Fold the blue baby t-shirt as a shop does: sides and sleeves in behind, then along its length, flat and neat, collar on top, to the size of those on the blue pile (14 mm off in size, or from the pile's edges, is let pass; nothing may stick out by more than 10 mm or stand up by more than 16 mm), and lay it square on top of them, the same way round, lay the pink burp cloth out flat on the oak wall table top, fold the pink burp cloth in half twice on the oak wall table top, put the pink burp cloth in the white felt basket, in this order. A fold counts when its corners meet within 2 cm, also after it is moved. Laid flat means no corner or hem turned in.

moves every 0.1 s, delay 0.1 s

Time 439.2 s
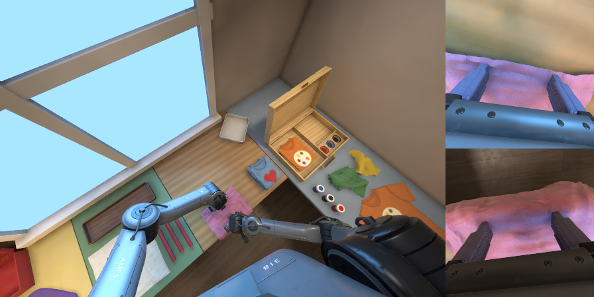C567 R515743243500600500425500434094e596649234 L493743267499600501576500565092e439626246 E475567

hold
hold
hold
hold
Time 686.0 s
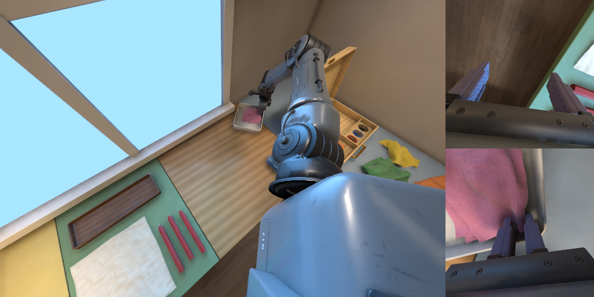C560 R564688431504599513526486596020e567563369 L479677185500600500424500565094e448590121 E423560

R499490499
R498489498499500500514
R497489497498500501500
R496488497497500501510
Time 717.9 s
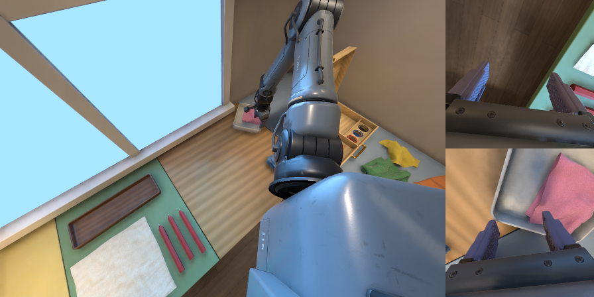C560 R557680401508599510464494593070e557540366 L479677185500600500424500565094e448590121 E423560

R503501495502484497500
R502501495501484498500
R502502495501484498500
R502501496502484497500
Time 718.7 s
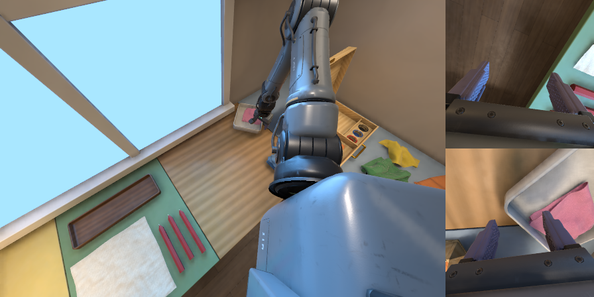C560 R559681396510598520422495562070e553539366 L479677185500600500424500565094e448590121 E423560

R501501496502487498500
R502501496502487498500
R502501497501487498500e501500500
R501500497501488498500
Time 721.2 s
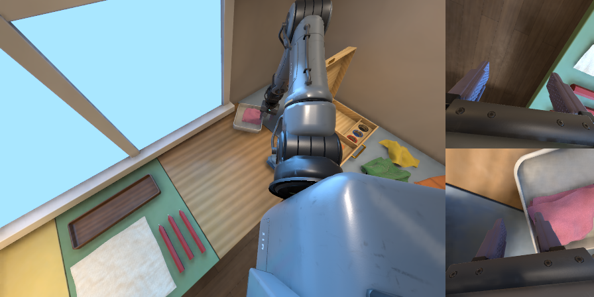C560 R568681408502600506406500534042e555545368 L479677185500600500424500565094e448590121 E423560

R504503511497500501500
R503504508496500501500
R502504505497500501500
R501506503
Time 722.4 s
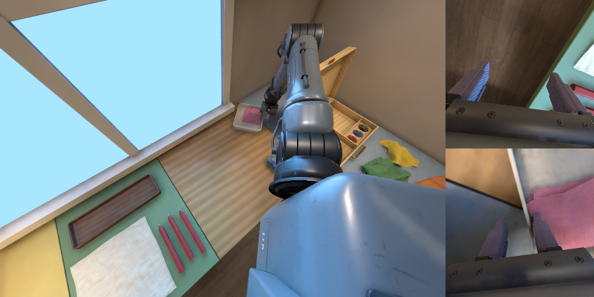C560 R570691413500600500406500534042e558558370 L479677185500600500424500565094e448590121 E423560

R500507500
hold
hold
hold
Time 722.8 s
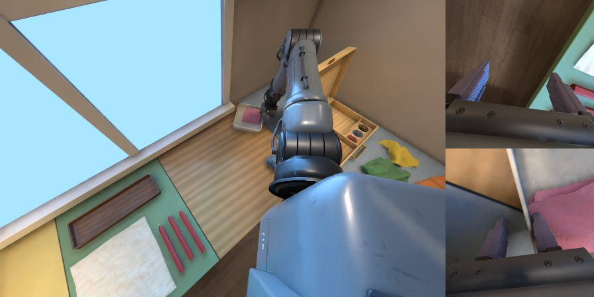C560 R570693414500600500406500534041e558559370 L479677185500600500424500565094e448590121 E423560

hold
hold
R499502500
hold
R500501499
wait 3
R499501499
hold
R499501498
R498501497
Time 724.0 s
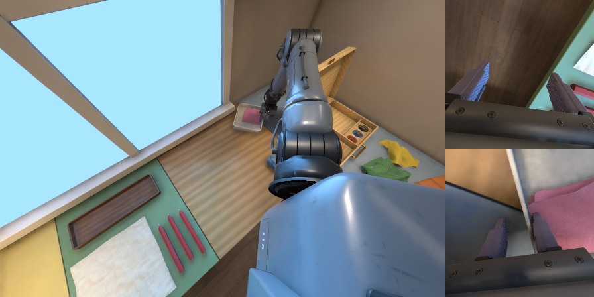C560 R570693413500600500406500534042e558559370 L479677185500600500424500565094e448590121 E423560

R498501497
R498501497500500500500
R498501496
R498501496
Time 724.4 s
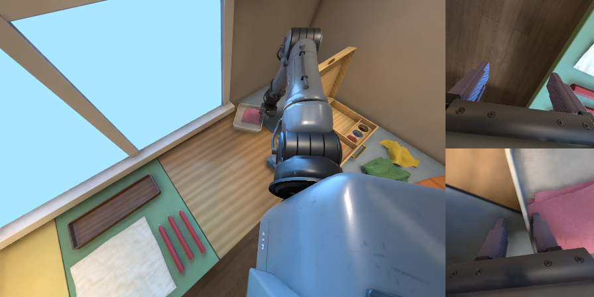C560 R569693412500600500406500534042e558558370 L479677185500600500424500565094e448590121 E423560

R499501497
R499502497
R499502497
R499501497
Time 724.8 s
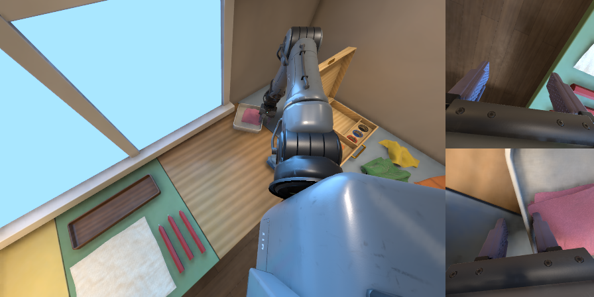C560 R569693412500600500406500534042e558558370 L479677185500600500424500565094e448590121 E423560

R499502497
hold
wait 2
R500500498
R500497498
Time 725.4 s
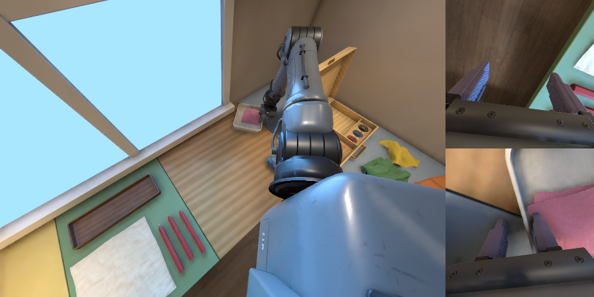C560 R568693411500600500406500534042e558558370 L479677185500600500424500565094e448590121 E423560

R500494499
R500492501
R500491502
R500490502
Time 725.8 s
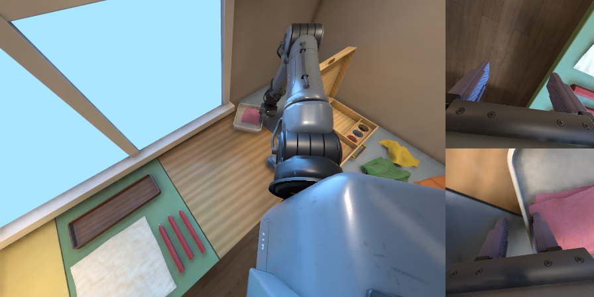C560 R568691411500600500406500534042e557556370 L479677185500600500424500565094e448590121 E423560

R499490502
R499491502
R499492503
R498492503
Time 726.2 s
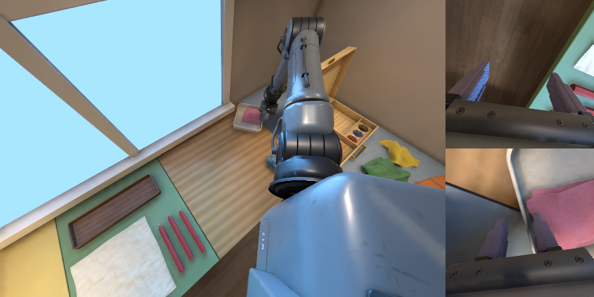C560 R568686412500600500406500534042e556552369 L479677185500600500424500565094e448590121 E423560

R498493503
R499495503
hold
R500499500
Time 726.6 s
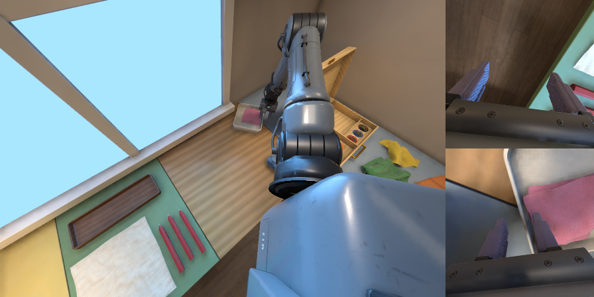C560 R567683413500600500406500534042e556550369 L479677185500600500424500565094e448590121 E423560

hold
hold
hold
R497499496500500500493
R494497493500500500486
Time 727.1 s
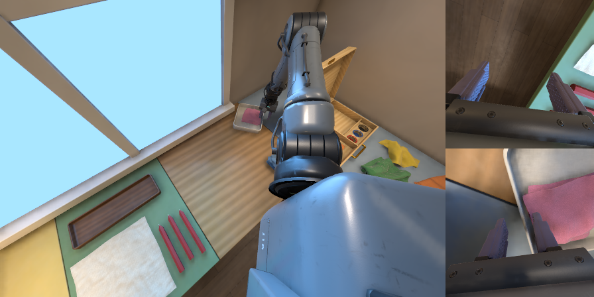C560 R567683413500600500406500534042e556549369 L479677185500600500424500565094e448590121 E423560

R492497491
R491497491500500500477
R491497490
R492498489500500500488
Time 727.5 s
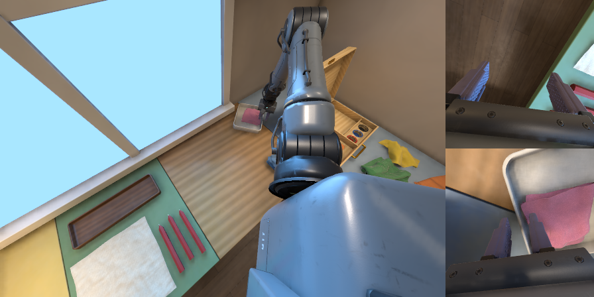C560 R564682409500600500406500534019e554546368 L479677185500600500424500565094e448590121 E423560

R492499490
R492499490500500500497
R492500491
R491502491
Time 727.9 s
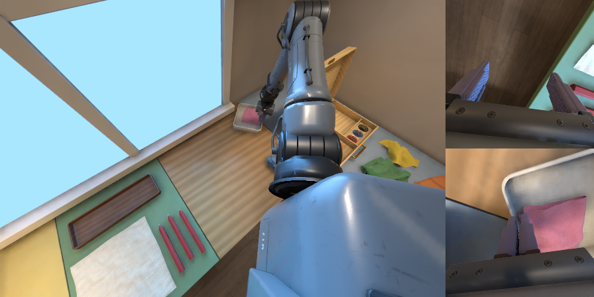C560 R561681405500600500406500534007e553544368 L479677185500600500424500565094e448590121 E423560

R492503491
R492504491500500500493
R494504493
R496505495
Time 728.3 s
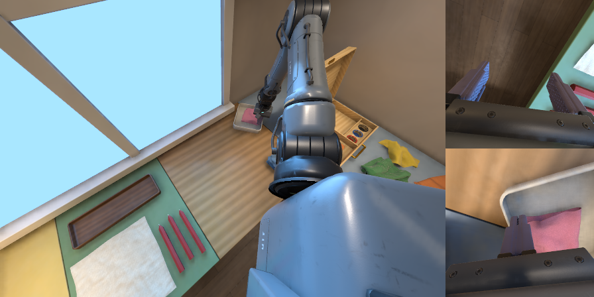C560 R556683400500600500406500534000e553543368 L479677185500600500424500565094e448590121 E423560

R497507497
R498509498
R499510499
R500511499
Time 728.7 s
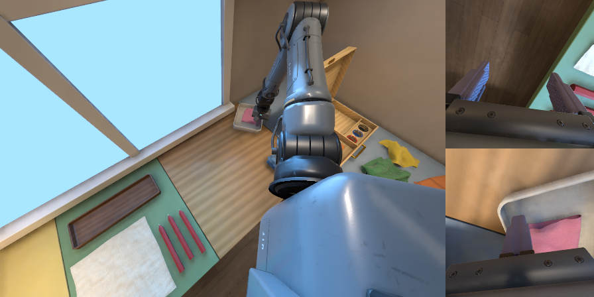C560 R555685399500600500406500534000e553545368 L479677185500600500424500565094e448590121 E423560

R500511500
R500509500
R500508500
R500507500
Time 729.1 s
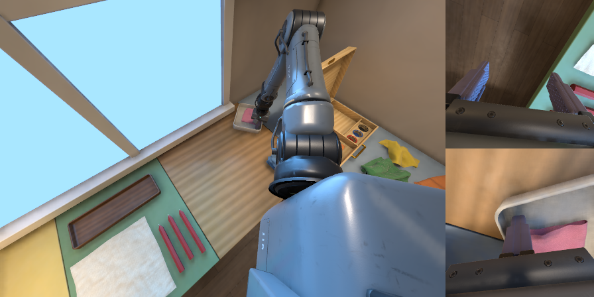C560 R555690399500600500406500534000e554549369 L479677185500600500424500565094e448590121 E423560

R500506500
R500505501
R500505501
R500504500
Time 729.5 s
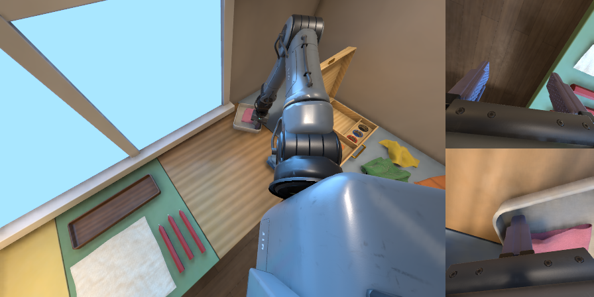C560 R555693399500600500406500534000e555553370 L479677185500600500424500565094e448590121 E423560

R500502500
hold
hold
R500500501
hold
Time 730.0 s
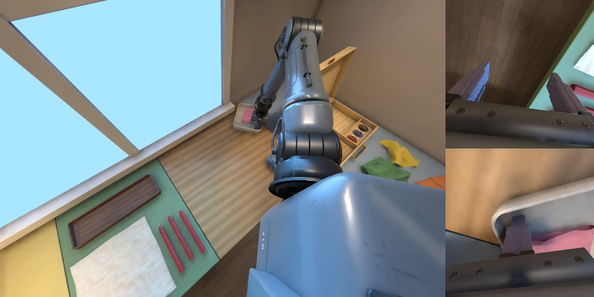C560 R555694399500600500406500534000e555553370 L479677185500600500424500565094e448590121 E423560

R501500501
R501499502
R501499503
R501500503
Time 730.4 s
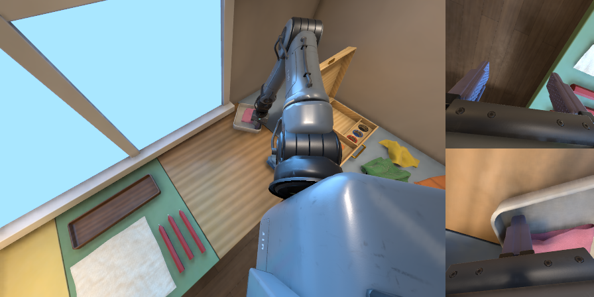C560 R556694400500600500406500534000e555553370 L479677185500600500424500565094e448590121 E423560

R501501502
R501500502
R502500503
R502500503
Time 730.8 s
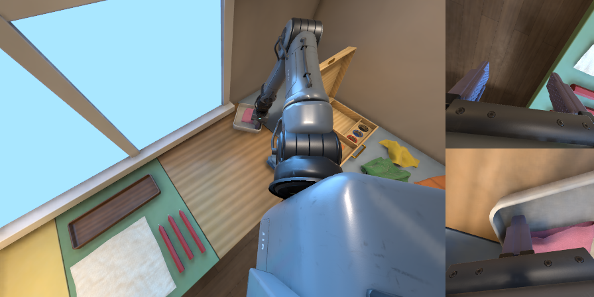C560 R556694401500600500406500534000e555554370 L479677185500600500424500565094e448590121 E423560

R502500502
R502499502
hold
R501500501
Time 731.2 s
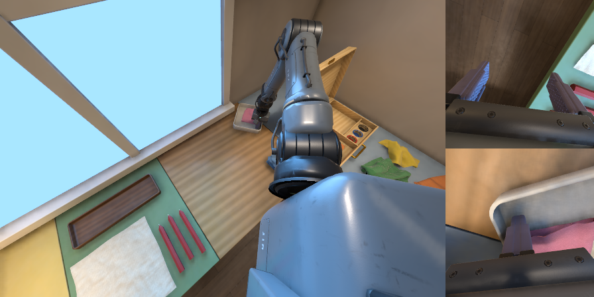C560 R557694402500600500406500534000e555554370 L479677185500600500424500565094e448590121 E423560

hold
hold
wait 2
R499500498
R499499497
